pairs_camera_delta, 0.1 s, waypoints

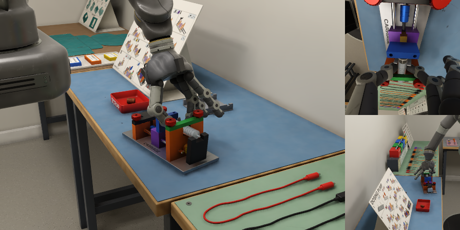R 16 18 1017, 22 97 10, 80 -24 55, 21, tips 0 -24 176, 30 106 171, 0 20 178, -30 105 172. Camera 494, -2 -92 -38

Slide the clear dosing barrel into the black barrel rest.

position x=-3 y=-2 z=+4 rotation rx=+2.9 ry=-0.9 rz=+2.3 grip=+22 thumb thumb_x=+0 thumb_y=-13 thumb_z=+0 index index_x=+0 index_y=+11 index_z=-7 middle middle_x=+0 middle_y=+14 middle_z=+0 ring ring_x=+0 ring_y=+9 ring_z=-7
